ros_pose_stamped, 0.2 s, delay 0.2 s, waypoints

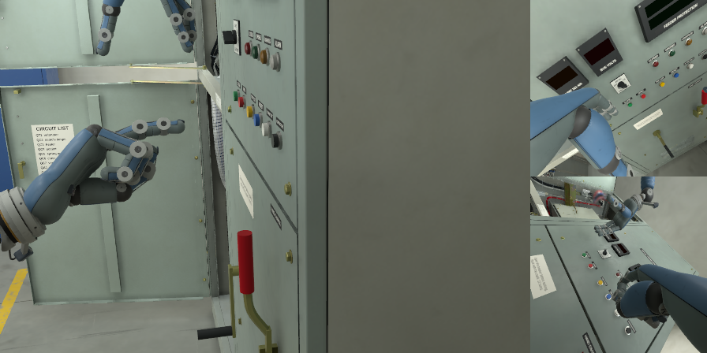R 645 -141 1196, 98 -8 -20, 22 49 84, 0, tips 56 123 151, 51 176 193, 9 64 104, -18 60 95. L 624 263 1388, 0 0 -100, -100 0 0, 154, tips 27 17 196, 37 -167 198, 7 -168 200, -22 -169 194. Camera 636 -1091 1489, 17 94 -30, 98 -19 -3
right_pose: {position: {x: 0.6455, y: -0.1406, z: 1.1963}, orientation: {x: 0.411, y: 0.657, z: 0.289, w: 0.561}}
right_gripper: {position: 0.0000}
right_thumb: {thumb_x: 0.0556, thumb_y: 0.1234, thumb_z: 0.1512}
right_index: {index_x: 0.0505, index_y: 0.1758, index_z: 0.1929}
right_middle: {middle_x: 0.0091, middle_y: 0.0643, middle_z: 0.1035}
right_ring: {ring_x: -0.0180, ring_y: 0.0599, ring_z: 0.0949}
left_pose: {position: {x: 0.6243, y: 0.2627, z: 1.3876}, orientation: {x: 0.707, y: -0.707, z: 0.000, w: 0.000}}
left_gripper: {position: 0.1536}
left_thumb: {thumb_x: 0.0265, thumb_y: 0.0175, thumb_z: 0.1963}
left_index: {index_x: 0.0370, index_y: -0.1671, index_z: 0.1985}
left_middle: {middle_x: 0.0071, middle_y: -0.1681, middle_z: 0.1995}
left_ring: {ring_x: -0.0220, ring_y: -0.1686, ring_z: 0.1937}

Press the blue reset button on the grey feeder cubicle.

right_pose: {position: {x: 0.6448, y: -0.1410, z: 1.1967}, orientation: {x: 0.410, y: 0.659, z: 0.290, w: 0.560}}
right_thumb: {thumb_x: 0.0556, thumb_y: 0.1234, thumb_z: 0.1511}
right_index: {index_x: 0.0505, index_y: 0.1755, index_z: 0.1930}
right_middle: {middle_x: 0.0091, middle_y: 0.0643, middle_z: 0.1034}
right_ring: {ring_x: -0.0181, ring_y: 0.0599, ring_z: 0.0949}
left_pose: {position: {x: 0.6208, y: 0.2624, z: 1.3894}, orientation: {x: 0.707, y: -0.707, z: 0.000, w: 0.000}}
left_thumb: {thumb_x: 0.0266, thumb_y: 0.0173, thumb_z: 0.1964}
left_middle: {middle_x: 0.0071, middle_y: -0.1678, middle_z: 0.1996}
